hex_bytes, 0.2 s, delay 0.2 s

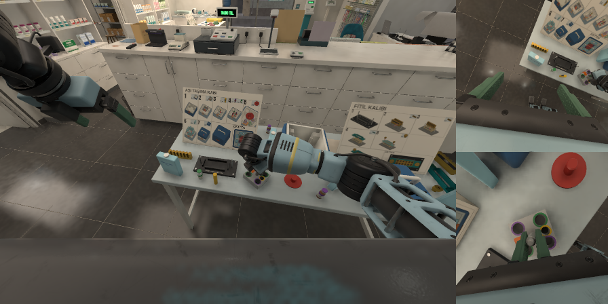R 136 560 409, 29 94 20, 57 0 -82, 15. L -298 222 310, 1 90 43, 100 0 -1, 110. Base. Head 0 47. Camera 620, 0 73 68, 100 0 0

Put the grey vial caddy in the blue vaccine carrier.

8AF82C6A6847800753EE6800800800800800800000800800800800800
